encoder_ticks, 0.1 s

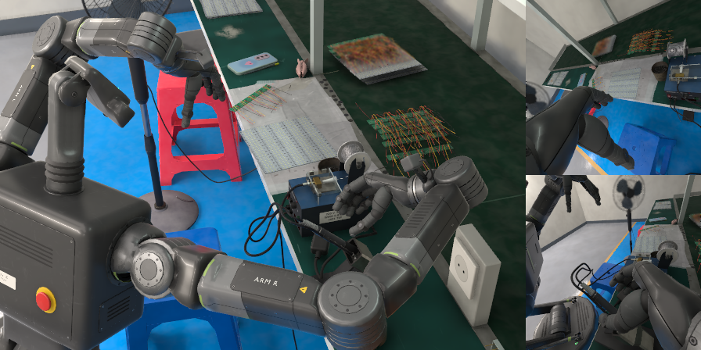R joints -17 95 49 79 153 -105 -26, 386 -425 176, -52 50 -69, 65 76 6, 50, tips 15 14 125, 21 80 126, 4 79 126, -13 78 122, -28 80 109. L joints 144 4 -70 93 -91 110 -91, 430 -75 291, 0 0 -100, -100 0 0, 96, tips 15 12 123, 21 -106 124, 4 -106 125, -13 -107 122, -28 -104 102. Torso joints 94. Camera -507 -830 999, 67 44 -59, 53 -85 -4
1850,3133,2605,2945,3783,858,1757,50,15,14,125,21,80,126,4,79,126,-13,78,122,-28,80,109,3684,2094,1247,3111,1016,3294,1011,96,15,12,123,21,-106,124,4,-106,125,-13,-107,122,-28,-104,102,94

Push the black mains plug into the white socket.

1850,3133,2605,2945,3783,858,1757,84,15,-7,125,23,99,126,5,98,126,-11,47,95,-23,53,97,3684,2094,1247,3111,1016,3294,1011,96,15,12,123,21,-106,124,4,-106,125,-13,-107,122,-28,-104,102,94
